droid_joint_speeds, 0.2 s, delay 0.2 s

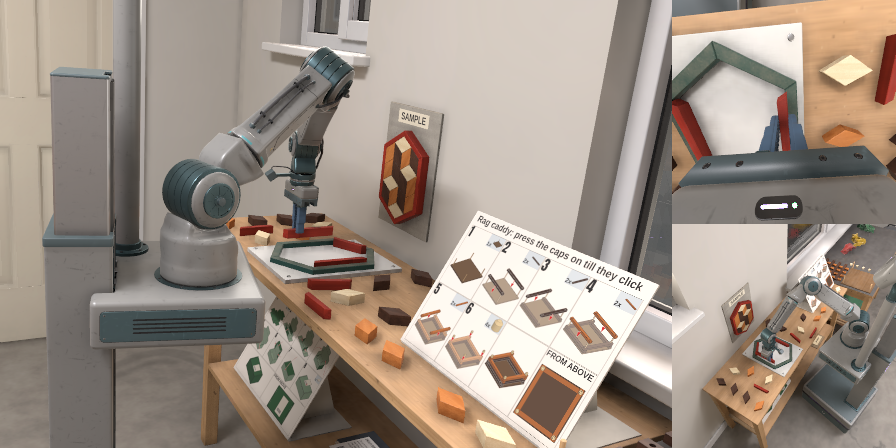R joints -28 51 43 96 -42 51 -104, 358 461 70, 0 1 -100, -22 98 1, 13. Torso joints 482. Base. Camera -51 -1260 585, 27 92 -27, 96 -26 9

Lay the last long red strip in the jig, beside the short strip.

[-0.01, 0.03, -0.02, 0.00, -0.02, -0.03, 0.02, 0.94, 0.000, 0.000, 0.000, 0.00]
